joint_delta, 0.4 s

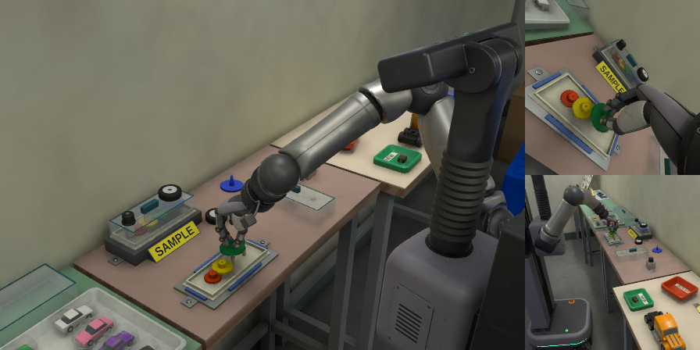R joints 145 6 60 110 -81 -51 87, 423 121 65, 0 0 -100, 98 22 0, 7, tips 13 28 104, 20 47 105, 5 48 105, -8 36 47. Torso joints 547. Base. Camera -283 669 712, 65 -58 -49, -66 -75 1

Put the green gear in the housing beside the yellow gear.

R497495495503492507509493t501512495i499493498m500493497r500500500
